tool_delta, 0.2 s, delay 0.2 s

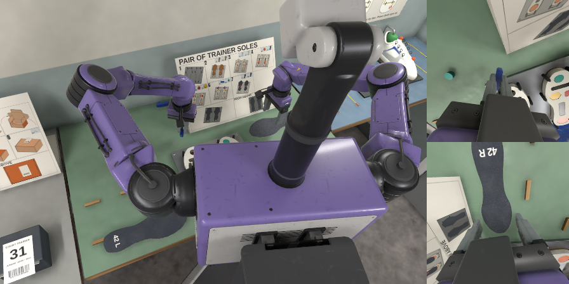R 287 890 833, -1 100 0, 50 0 -87, 76. L -68 886 739, 0 100 1, 98 0 -18, 12. Base. Camera 968, 4 79 61, 100 -5 0

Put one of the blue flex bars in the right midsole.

R572499530500501506500 L494573500499500543488 B500500500
